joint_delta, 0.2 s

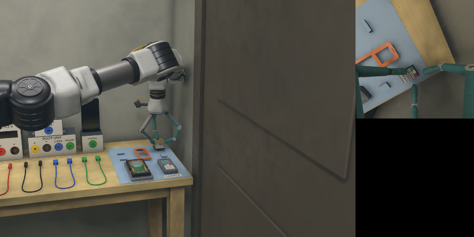R joints -48 113 27 60 -64 67 -139, 567 -640 806, 6 -3 -100, 51 -86 6, 43, tips 0 -28 168, 24 14 168, -24 13 168. Torso joints 248. Base. Camera -1049 -265 1407, 92 -26 -28, -27 -96 1

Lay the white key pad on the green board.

R502495497514494492509501t500500500i500500500m500500500 B500500500
